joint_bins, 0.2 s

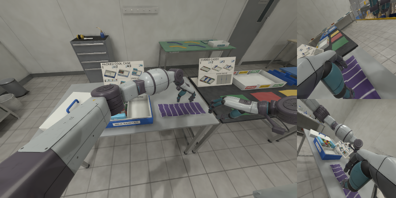R joints 70 109 -79 129 -40 16 117, 455 -425 241, 27 21 -94, 74 58 35, 26, tips 21 35 154, 30 81 154, 6 81 154. L joints 89 -6 -85 57 93 -55 -36, 691 -371 123, 0 0 -100, 4 100 0, 79, tips 21 -8 154, 30 -108 155, 6 -108 155. Torso joints 526. Base. Head -7 44. Camera 161 -10 684, 71 -9 -69, -12 -99 0

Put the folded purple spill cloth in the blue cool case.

128 128 128 128 128 128 128 55 128 128 128 128 128 128 128 128 128 120 127 128 121 125 132 121 170 128 128 128 128 128 128 128 128 128 128 128 128 128 128 128
